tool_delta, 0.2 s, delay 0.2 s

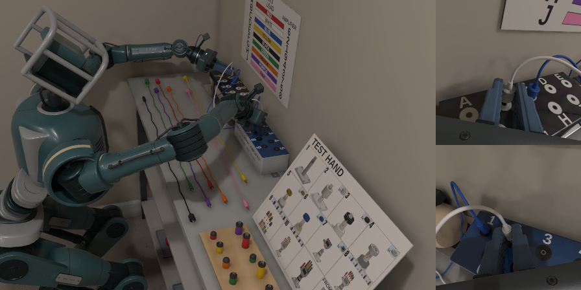R 184 845 1421, 50 60 63, 78 1 -63, 10. L 87 818 1730, 93 28 -25, -26 -1 -97, 16. Base. Camera 951, 3 56 83, 100 -5 0

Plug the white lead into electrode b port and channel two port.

R493500505500500500490 L490500502500500500484 B500500500
